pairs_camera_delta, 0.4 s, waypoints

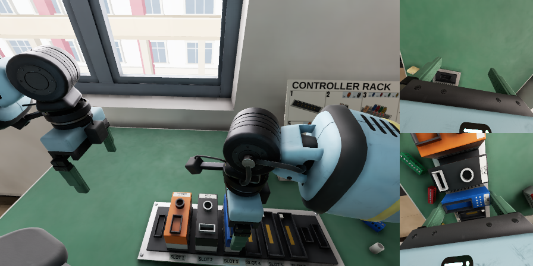R 71 176 359, 0 80 60, 6 -60 80, 95. L -231 73 390, 1 80 60, 7 -60 79, 110. Base. Camera 436, 0 -80 -60

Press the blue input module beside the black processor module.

R: position x=+1 y=+12 z=+9 rotation rx=-0.2 ry=+0.1 rz=-0.1 grip=-10 | L: position x=+0 y=+0 z=+1 | base forward=+0 left=+0 turn_left=+0.0
